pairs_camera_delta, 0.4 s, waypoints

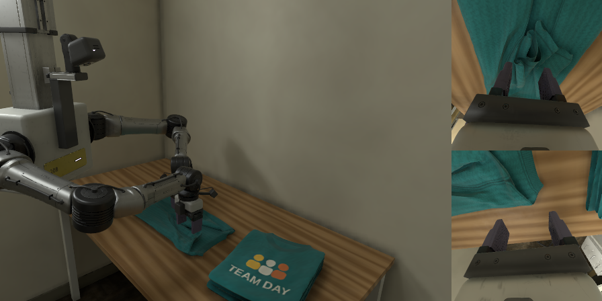R -130 259 1080, -2 96 29, 70 22 -67, 74. L -189 226 1294, -3 96 29, 73 -18 66, 50. Base. Camera 690, 3 -96 -29

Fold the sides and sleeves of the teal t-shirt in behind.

L: position x=+5 y=+17 z=-10 rotation rx=+0.0 ry=+1.2 rz=+0.4 grip=-4 | base forward=+0 left=+0 turn_left=+0.0
